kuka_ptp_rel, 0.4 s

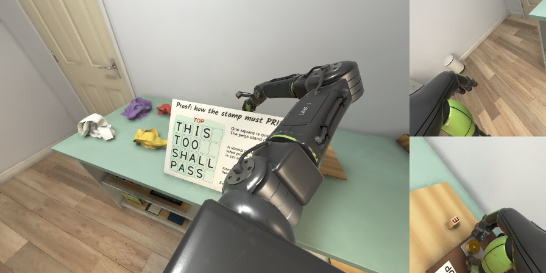R joints 41 118 -79 76 105 -30 25, 195 -802 54, 0 0 -100, 50 -87 0, 32, tips 15 23 124, 24 70 125, 6 70 125, -10 40 64, -21 39 59. L joints 90 52 -56 100 69 -97 40, 524 267 245, 0 0 -100, -100 0 0, 96, tips 15 12 123, 21 -106 124, 4 -106 125, -13 -107 122, -28 -104 102. Torso joints 328. Base. Head -60 40. Camera 62 -76 486, 38 -66 -65, -87 -50 0

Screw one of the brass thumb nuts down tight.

R: PTP_REL {A1 0.10, A2 0.09, A3 0.04, A4 -0.01, A5 0.07, A6 -0.15, A7 -0.14}
R: GRIP(23.5)
R: SET_thumb({thumb_x -0.2, thumb_y 3.9, thumb_z 0.0})
R: SET_index({index_x 0.0, index_y -4.6, index_z 0.0})
R: SET_middle({middle_x 0.0, middle_y -3.6, middle_z 0.0})
